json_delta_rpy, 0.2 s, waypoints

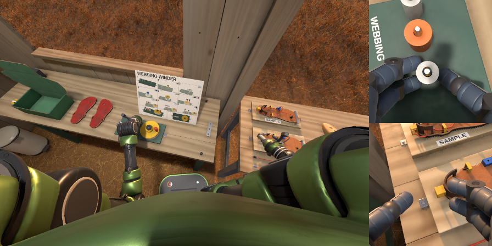R 321 -478 941, 65 -41 -64, -53 -85 0, 37, tips 0 -28 146, 12 26 147, -12 27 146. L 492 315 835, 26 45 -85, 83 -56 -4, 16, tips 0 16 145, 12 -18 147, -12 -16 146. Base. Head -4 62. Camera 95 -4 1584, 47 -3 -88, -7 -100 0

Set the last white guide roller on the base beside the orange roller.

{"right": {"position": {"x": 0.3, "y": 0.1, "z": 0.2}, "thumb": {"thumb_x": 0.0, "thumb_y": -0.1, "thumb_z": 0.0}, "index": {"index_x": 0.0, "index_y": 0.5, "index_z": -0.5}, "middle": {"middle_x": 0.0, "middle_y": 0.2, "middle_z": -0.1}}, "left": {"position": {"x": -0.1, "y": 0.0, "z": 2.0}, "grip": 0.21, "thumb": {"thumb_x": 0.0, "thumb_y": 9.0, "thumb_z": 0.0}, "index": {"index_x": 0.0, "index_y": -8.0, "index_z": 0.0}, "middle": {"middle_x": 0.0, "middle_y": -10.0, "middle_z": 0.4}}}
